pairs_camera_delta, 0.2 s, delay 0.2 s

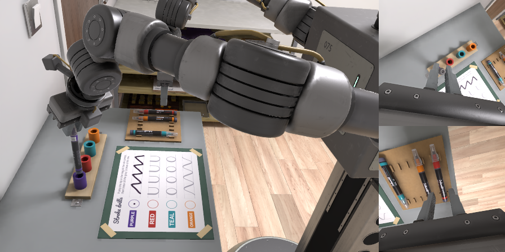R -84 -90 1052, -9 82 57, -6 -58 82, 30. L -250 3 687, -45 49 75, 67 -37 65, 14. Base. Camera 1481, 9 -82 -57

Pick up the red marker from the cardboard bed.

R: position x=-4 y=+33 z=+23 rotation rx=+0.0 ry=+0.0 rz=+0.0 | L: position x=-4 y=+19 z=+14 rotation rx=+0.1 ry=+0.1 rz=+0.0 grip=-14 | base forward=+0 left=+0 turn_left=+0.0
